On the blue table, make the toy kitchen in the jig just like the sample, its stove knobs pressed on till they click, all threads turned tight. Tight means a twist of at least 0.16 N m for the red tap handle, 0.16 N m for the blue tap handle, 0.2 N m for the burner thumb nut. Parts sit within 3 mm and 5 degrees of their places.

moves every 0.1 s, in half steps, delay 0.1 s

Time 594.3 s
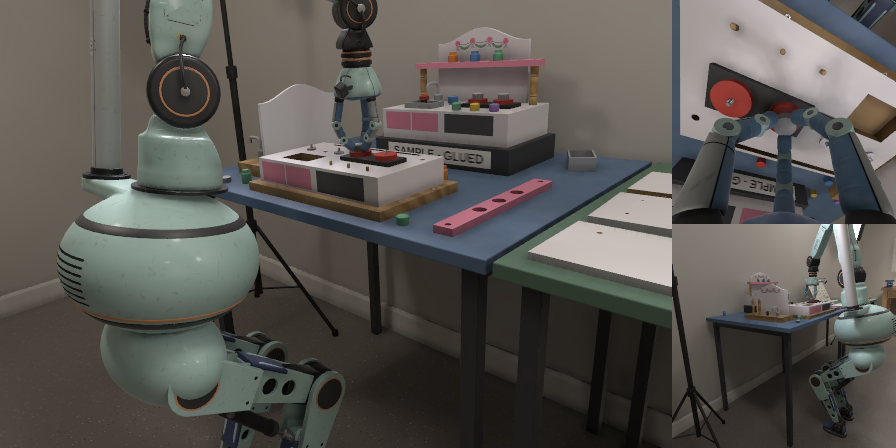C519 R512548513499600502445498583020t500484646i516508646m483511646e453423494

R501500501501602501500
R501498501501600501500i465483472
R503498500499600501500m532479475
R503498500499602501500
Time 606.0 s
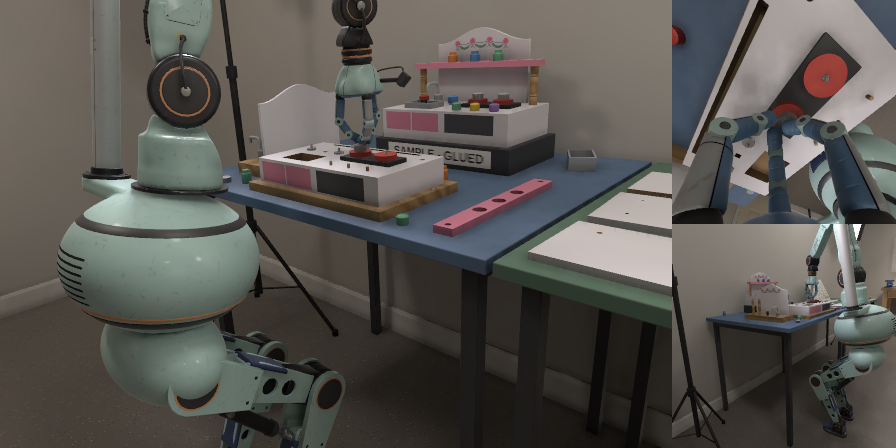C519 R513547514500600502438502422013t500479646i506505640m485496642e452423494

R496510496497434500500i522510507m488517505
R496510496497438500500i523512508m499509501
R499510496497438500500i524513509m503503500
R500510494497438500500i525514510
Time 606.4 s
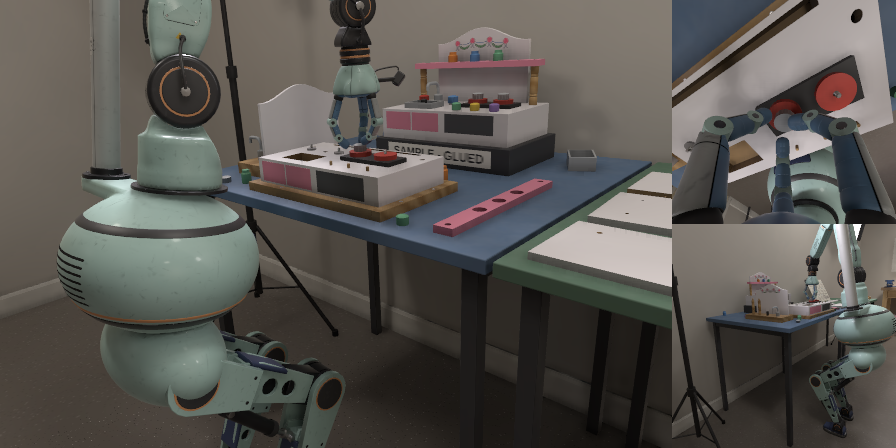C519 R511547513500600501479501402029t500476647i513507640m475514647e452423494

R502512496499456501500i519511507m503498500
R499504499500482500500i496498500
Ri488494497
R500498500i488493497
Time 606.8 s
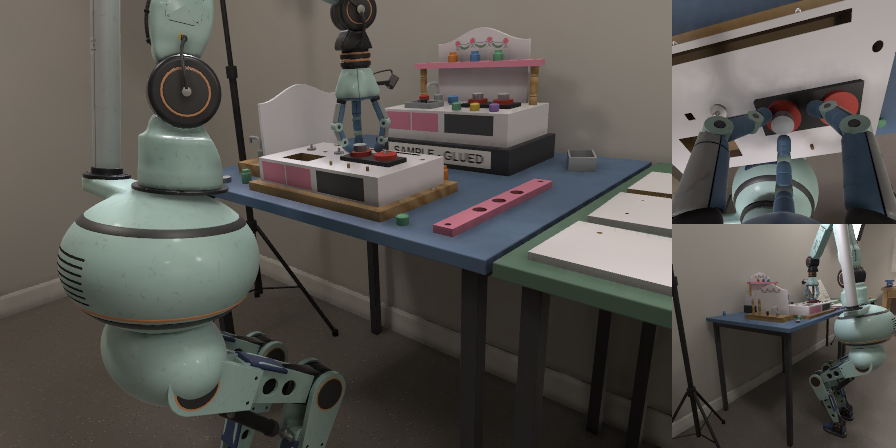C519 R511548513500600500504500400040t500476647i531517649m479512647e453424494

Rt500503500m502499500
Rt500505500i494497499m505497500
Rt500505500i495497500
Rt500501500i495498500m505497500
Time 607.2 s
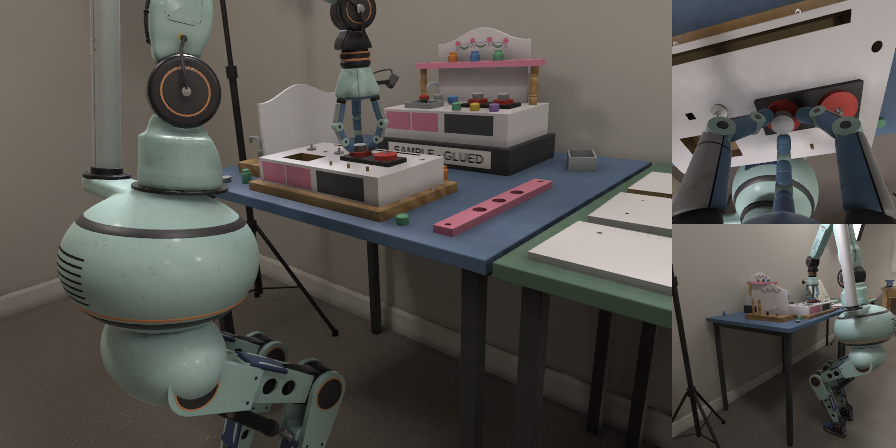C519 R512548513500600500504500400028t500478647i521512647m481511647e453423494

Ri495497500m505497500
Ri495497500m501500500
Rt500503499i497499499m503498499
Rt500515494i484491491m517490490
Rt500523489i475486483m527485482
Rt500523488i475485482m526485481
Ri476485483m525485482
